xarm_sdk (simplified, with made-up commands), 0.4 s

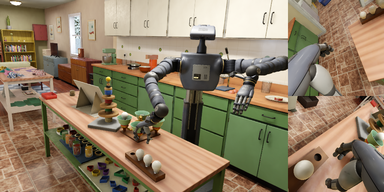R 610 -373 115, 0 0 -100, -49 -87 0, 57, tips 15 11 124, 24 83 126, 6 83 126, -10 40 66, -21 40 59. L 574 142 317, 0 0 -100, -83 56 0, 96, tips 15 22 117, 21 -116 118, 4 -117 119, -12 -117 116, -28 -112 97. Base. Camera 1710 -279 663, -96 -8 -26, -9 100 3
right.set_servo_cartesian([610.1, -373.5, 114.5, 179.7, -0.1, -29.3])
right.set_gripper_position(505)
right.move_thumb(14.8, 10.8, 124.1)
right.move_index(23.7, 82.8, 125.6)
right.move_middle(6.2, 83.0, 125.5)
right.move_ring(-9.9, 40.3, 65.8)
right.move_little(-20.9, 39.6, 59.2)
left.set_servo_cartesian([573.5, 141.9, 317.0, -180.0, 0.0, -123.9])
left.set_gripper_position(850)
left.move_thumb(15.2, 22.3, 117.3)
left.move_index(20.9, -116.1, 117.8)
left.move_middle(3.9, -116.6, 119.4)
left.move_ring(-12.2, -116.9, 115.7)
left.move_little(-27.9, -111.7, 96.9)
base.move(0.0, 0.0, 0.0)

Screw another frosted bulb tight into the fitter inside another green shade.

right.set_servo_cartesian([627.3, -375.5, 118.4, 179.7, 0.0, -12.2])
right.set_gripper_position(509)
right.move_thumb(14.9, 10.5, 124.1)
right.move_index(23.7, 83.0, 125.6)
right.move_middle(6.2, 83.2, 125.6)
right.move_ring(-9.9, 40.4, 65.8)
right.move_little(-20.7, 39.5, 59.3)
left.set_servo_cartesian([573.4, 141.7, 317.1, -179.9, 0.1, -123.9])
left.move_thumb(15.9, 22.3, 116.9)
left.move_index(20.9, -116.5, 118.0)
left.move_middle(3.9, -116.6, 119.3)
left.move_little(-28.4, -113.3, 95.2)
